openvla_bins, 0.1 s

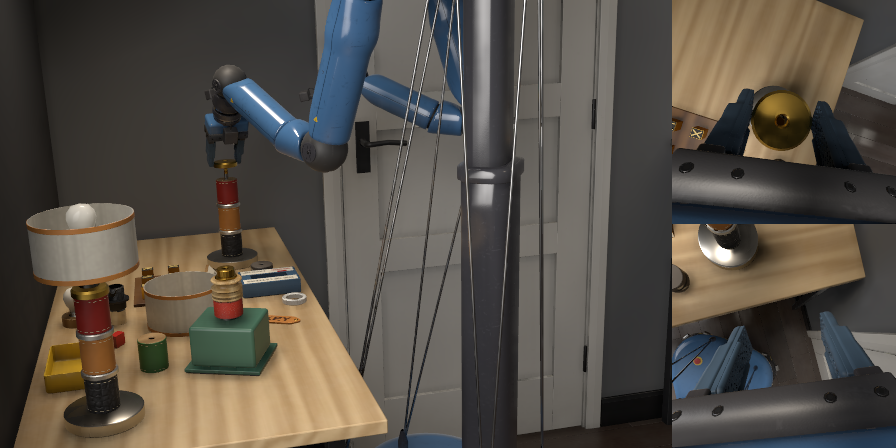R -58 -169 2211, -45 83 34, -12 -43 89, 68. L -272 -160 2132, -14 72 67, 93 -14 34, 57. Base. Camera 659, -4 -96 -26

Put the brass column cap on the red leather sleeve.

128 128 128 128 128 128 185 128 132 129 128 128 128 127 128 128 128
